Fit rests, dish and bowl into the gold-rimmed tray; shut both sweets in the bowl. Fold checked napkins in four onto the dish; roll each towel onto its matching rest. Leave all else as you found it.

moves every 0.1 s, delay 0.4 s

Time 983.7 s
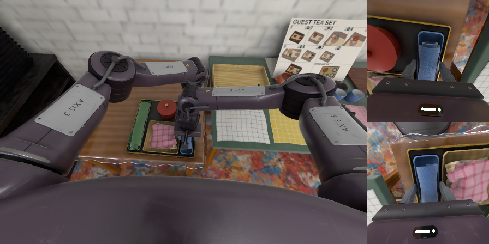C560 R506665319500600506400500506060e574569304 L509665353499600494600500494060e461562312 E503560

hold
R500488499 L499488499
R500476499 L499477499
R501466498500499500500e506490501 L497466498501499500500
R504461497500498499500e509496499 L493461497501498500500
R513463494499494499500e516489498 L482462497501495500500
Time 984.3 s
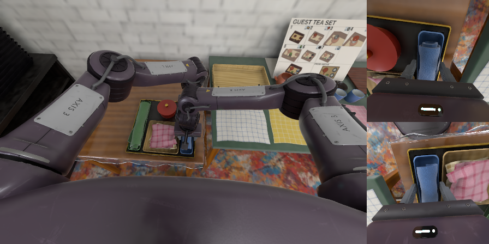C560 R506665319500600506400500506060e574569304 L509665353499600494600500494060e460561312 E503560

R522470490498491499500e522474498 L471469496501491500500
R525477489498489500500e524466497 L464475495502489500500e460479500
R526482489497489500500e523465494 L461479495502488500500e461477496
R529484488497488500500 L460482494502487500500
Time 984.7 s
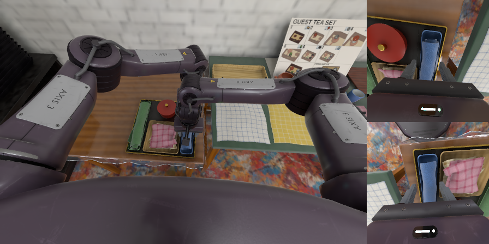C560 R507651318500600506400500505060e577566304 L508651352500600496600500495060e454553313 E503560

R531485487497486500500e525466487 L461485493501487500500
R531488488498484499500e521460486 L463490492500486500500e467492491
R530491489499484499500e519467485 L465494491500485501500e473489490
R526494490499485500500e520482484 L465498489500484501500e473494489
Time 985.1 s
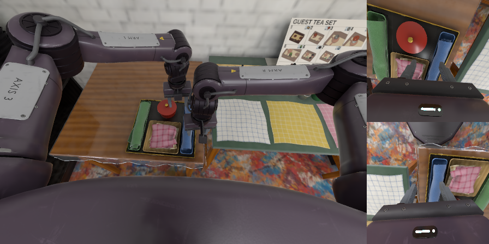C560 R518640314500600503401500489060e587553302 L494640351500600499599500511060e436543313 E503560

R524495492500486500500e520492485 L464499489500483500500e469499486
R523496492500486500500e520496484 L462500488500482500500
R522496492500486500500 L462499488500482500500
R522496492500486500500 L463500488500482500500
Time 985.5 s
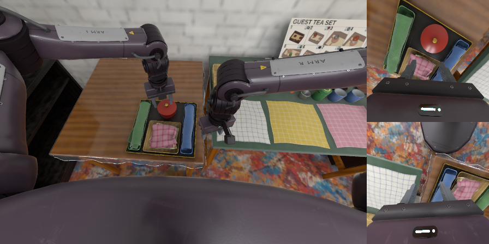C560 R531635310500600500406500467060e598538296 L477635348500600500595500532060e420539309 E503560

R522496492500487499500 L464499489500483500500
R518497494500490499500 L471499491500487501500
R512498496500493500500 L481500494499491501500
R506499497500496500500 L491500497499495500500
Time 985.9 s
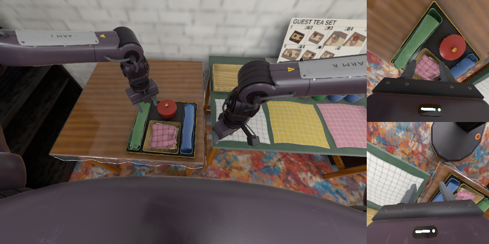C560 R542633306500600500415500447060e607535288 L461635343500600501583499556060e406539301 E503560

R502500499 L497500498
hold
hold
hold
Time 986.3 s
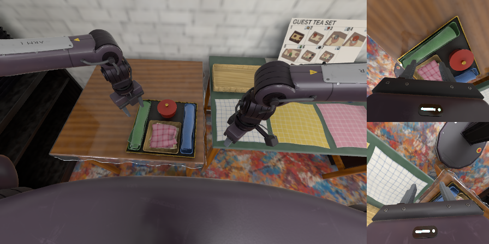C560 R549632304500600500425500434060e614535282 L448635340500600500569500572060e396540295 E503560

hold
L501499499
hold
L501499499
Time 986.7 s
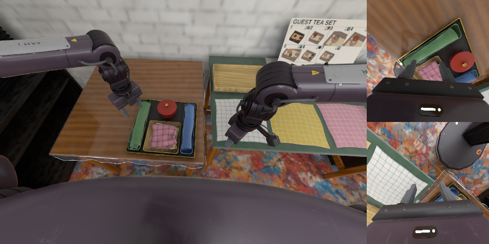C560 R550632304500600500425500433060e614535282 L447635340500600500568500573060e395540294 E503560

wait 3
R501498498500499500540 L493498494500497500540
R503497497500499500540 L485496487500493500540
R503496495500499500540 L478494481501490500540
R503495494500498500540 L473493478501488500540e477499474
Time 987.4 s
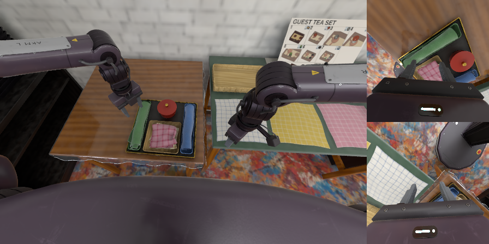C560 R550632304500600500425500433060e614535282 L448635340500600500568500573060e396540294 E503560

R504494494500497500540 L470492476500486500540
R505495494500498500533 L470492476499486500540
R505496494500498500500 L471493476499487500500
R505495495500498500500 L471493476500487501500
